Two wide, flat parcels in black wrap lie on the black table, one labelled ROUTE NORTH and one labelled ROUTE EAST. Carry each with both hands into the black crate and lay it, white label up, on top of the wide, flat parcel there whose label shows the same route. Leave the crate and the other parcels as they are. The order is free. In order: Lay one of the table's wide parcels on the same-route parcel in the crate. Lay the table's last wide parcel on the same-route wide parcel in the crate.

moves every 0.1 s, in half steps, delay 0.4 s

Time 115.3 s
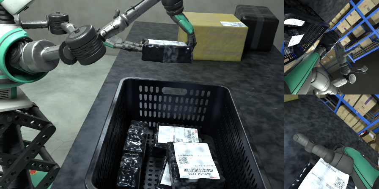C530 R536590501472596509596527512058t623523543i521597625m504595625r487595621l471583609e464575450 L494573503559422479426437523096t515512623i525356596m499345600r482355598l465382592e406600588

R487562442499524525500 L522532481497524507500e502504494
R484574456500522528500 L523542489500522513500e501510498
R482582468502520529500 L524550494501518513500e501502498
R479586475503518527500 L523554496503514514500
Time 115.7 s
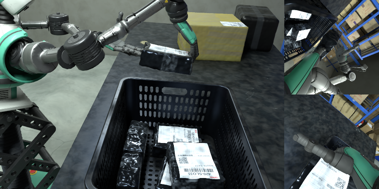C530 R537595487465593512593536498058t623523543i521596625m504595625r487595621l471583609e463578447 L497575495557423471434436538096t515512623i524356597m499346601r482356598l465382592e406600586

R479590482503516527500 L522560498504512517500
R481582489504514523500 L520556497505510515500
R479576492505510521500 L518558496503506514500
R481564495504508517500 L513554494501502513500
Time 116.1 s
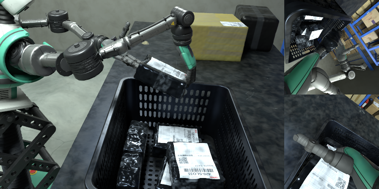C530 R535613478450584520584553486058t623523543i521596625m504595625r487595621l471584609e463584443 L500585492562432461451428549096t515512623i524357597m499347602r482356599l465382592e406597587

R482554497503506514500 L509546493501500509500
R485544501502504511500 L507538492500498504500
R487534501502502507500 L505532493499498502500
R490516503500500504500 L505520498
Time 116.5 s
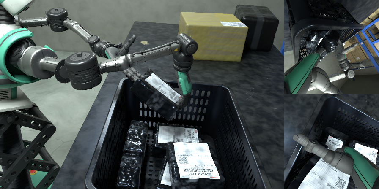C530 R531631475440575527573566481058t623523543i521596625m504595625r487595621l471583609e463591441 L504597491567443453466420549096t515512623i524357597m499347603r482357599l465382592e406595587

R492500504
L503502499497496497500
hold
hold
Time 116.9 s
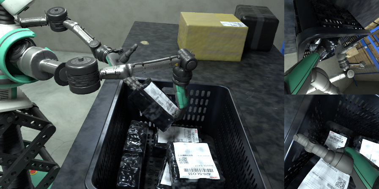C530 R530641474436571529568570481058t623523543i521596625m504595625r487595621l471583609e462595440 L504604490570448450472417548096t515512623i525356597m499348603r482356599l465382592e406594585

hold
hold
hold
R511506500
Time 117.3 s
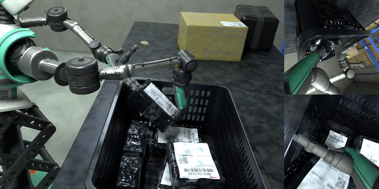C530 R529641474435571529568570481058t623523543i521596625m504595625r487595621l471583609e462595440 L504605490570449451473417548096t515512623i525356596m499348603r482356599l465382592e406594585

R526522495
R533528493
R533526493
R526520495
R521514495499502497500 L496496500
R517512494500502496500 L492494504
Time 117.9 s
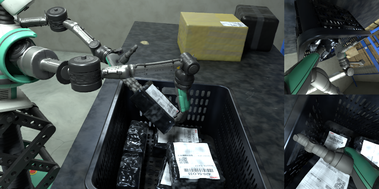C530 R532644473435570529568571481057t623523543i521595625m504594625r487592622l472581609e465594443 L504605490570448451472417548096t515512623i525355595m501348604r482355597l465382592e406594585

R517512496498502493500 L491490507
R517508496499502491500 L490488509
R515500495498502489500 L489488511
R512486496498502489500 L489484513
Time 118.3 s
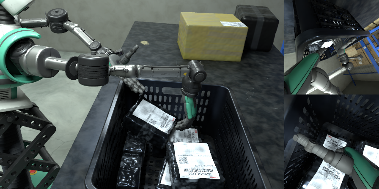C530 R538649471435570529568571481052t623523543i521590625m504590625r487590622l472577609e469594450 L505605490570447452471418548096t515512623i527356597m504346601r482355597l465382592e406596585

R510470497497502484500 L484480515
R506448496496504482500 L476466523
R503430497497506480500 L467454531
R499416502498504478500 L463446535
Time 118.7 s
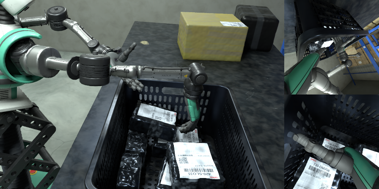C530 R542651470440574529572566479052t623523543i521590625m504590625r487590622l472577609e469595450 L503603492570447452470418548096t515512623i527356597m504346602r482355597l465382592e405593587

R495416502497504480500 L467448532
R495446502498502489500 L480468520
R498482499 L493488506
hold
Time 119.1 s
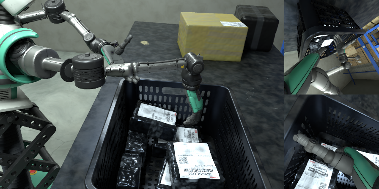C530 R544641470451582529579556475052t623523543i521590625m504590625r487590622l472577609e465593444 L498596497570447452470418549096t515512623i527356597m504346602r482355597l465382592e402584593

hold
R499500502500500500500
R497498501
hold
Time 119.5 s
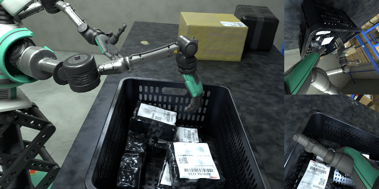C530 R544630470460587529584547473052t623523543i521590625m504590625r487590622l472577609e462593440 L493589501570447452470418549096t515512623i527356597m504346602r482355597l465382592e397575597

L498500499
L498500499
hold
hold
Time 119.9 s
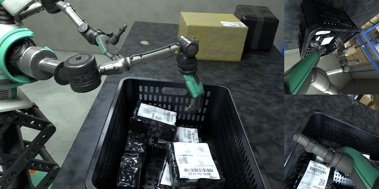C530 R544630470460587529584548473052t623523543i521590625m504590625r487590622l472577609e462593440 L493589501570447452470418549096t515512623i527356597m504346602r482355597l465382592e397575596

Rt496481513i499502501m500515500r500510500l503504501
Rt495481515i501518497m500518499r499518497l502516497
Rt494483515i502518496m500518498r498518497l500516497
Rt492489516i503518495m500518496r498517495l498516495
Rt491491516i503517493m500518494r498517493l496514494
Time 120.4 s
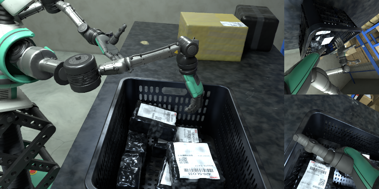C530 R544630470460587529584548473053t623522543i521590626m504590625r487590622l472577609e462593440 L493589501570447452470418549096t515512623i527356597m504346602r482355597l465382592e397575597

Rt490492516i502516492m500518493r498517492l497511495
Rt489493515i501512493m500517492r498516491l497510494
Rt489493514i501511492m500514493r499514490l497509494
Rt488494513i501511492m500510495r499511492
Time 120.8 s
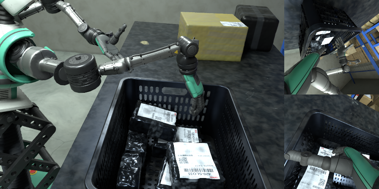C530 R544630470460587529584548473096t614500565i523611621m504616623r485614618l471597606e462593440 L493589501570447452470418549096t515512623i527356597m504346602r482355597l465382592e397575597

Rt488495512i501511491m500508496r499508494l498506496
Rt486495512i501509491m500506496r500505496l499505496
Rt484495512i501506493m500506496r500505496l499505496
Rt496499503i501507493l500505496
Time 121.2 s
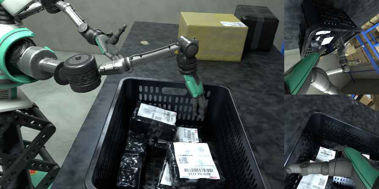C530 R544630470460587529584548473096t600490585i525628611m504637613r483634606l467609599e462593440 L493589501570447452470418549096t515512623i527356597m504346602r482355597l465382592e397575597

Rt487498509m500504498r500503497l499505496
Rt480497511m500504497l498504495
Rt479497511m500504496l498504495
Rt480498509m500505496
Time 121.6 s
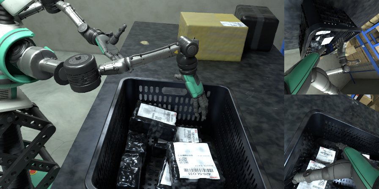C530 R544630470460587529584548473096t582484600i526640601m504645608r483643600l466614596e462593440 L493589501570447452470418549096t515512623i527356597m504346602r482355597l465382592e397575597

Rt477498507
Rt476499507l500501499
Rt477500505
Rt476501503
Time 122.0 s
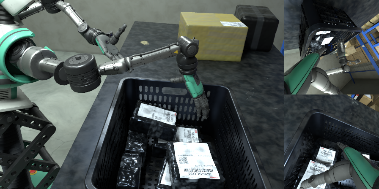C530 R544630470460587529584548473096t562481611i527644597m504650604r483644597l464619590e462593440 L493589501570447452470418549096t515512623i527356597m504346602r482355597l465382592e397575597

Rt479501502
hold
hold
R478498509499498497500 L506496524500496496500
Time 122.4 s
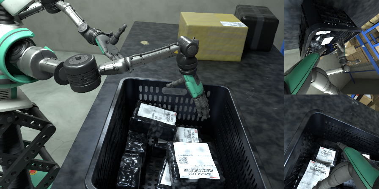C530 R544630470460587529584548473096t533480620i527644597m504653602r483644597l464620588e462593440 L493589501570447452470418549096t515512623i527356597m504346602r482355597l465382592e397575597

R454498519496494492500 L515494551499490491500
R433496531495490485500 L521494574498486489500
R422494537493486478500 L522494589497484486500
R424496538490484475500 L523500598497480484500
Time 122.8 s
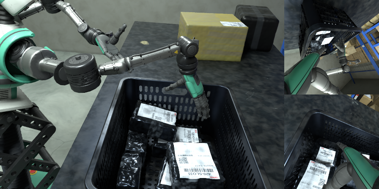C530 R543630470460587529584547473096t516481621i527644597m504653602r483644597l464621588e462593440 L493589501570446452470418549096t515512623i527356597m504346602r482355597l465382592e397575597

R434502535490482475500 L521506598499480487500
R444510530489482477500 L516510595499480487500e483530539
R453518527490482475500e465542480 L513512592499480487500
R459532525490482475500 L509516584500482489500
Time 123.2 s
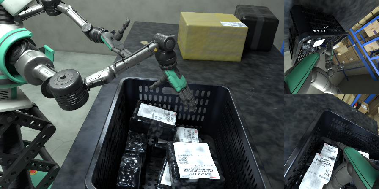C530 R529630476470593521591534478096t515481621i527644597m504653602r483644597l464621588e454602430 L498588519569439461457422546096t515512623i527356597m504346602r482355597l465382592e395580604

R464544523491482478500 L506520577501484492500e481538534
R475560516494486483500 L502518569503484493500
R483570511496490488500 L500516562502486494500
R490568505 L500514551502488494500
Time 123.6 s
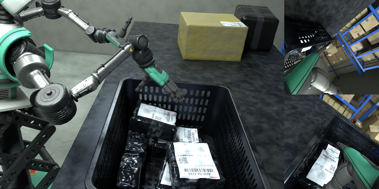C530 R518633482487599511598514489096t515481621i527644597m504653602r483644597l464621588e445611424 L501590540568432472443427539096t515512623i527356597m504346602r482355597l465382592e391587613

R496560500 L498512540501490496500
R498544499500500500500e492508499 L498510527501494498500
R500528500 L500506517501496498500
R500514500 L501502509
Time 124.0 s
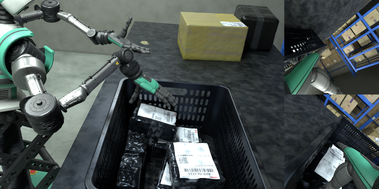C530 R514646485499600505600502497096t515481621i527644597m504653602r483644597l464621588e437618420 L502594554567429478436430531096t515512623i527356597m504346602r482355597l465382592e387593620

hold
L498500499
hold
R501498498
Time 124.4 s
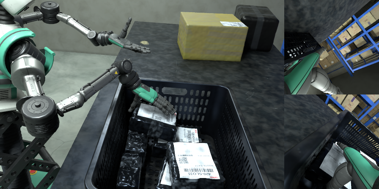C530 R514655485499600505600501498096t515481621i527644597m504653602r483644597l464621588e434620419 L502596560567428480433431527096t515512623i527356597m504346602r482355597l465382592e385596622

R511500498
R524500498501502496500
R537502492505504493500
R548502486505504491500
